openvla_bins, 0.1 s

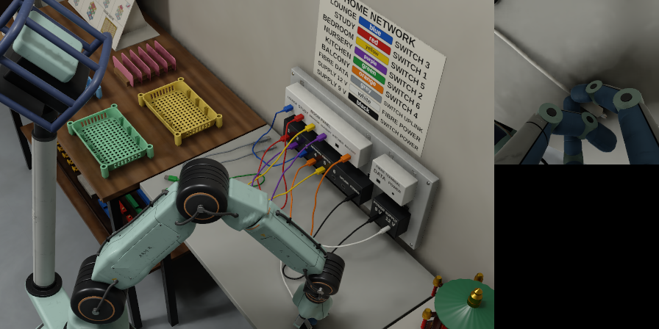R 144 380 1686, -11 56 82, 44 77 -47, 13, tips 0 28 102, 7 -2 140, -7 -2 141. Base. Camera 1465, 1 -72 -70

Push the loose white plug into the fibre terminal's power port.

128 123 123 124 130 125 27 128 128 128 128 128 128 128 128 128 128 128 128
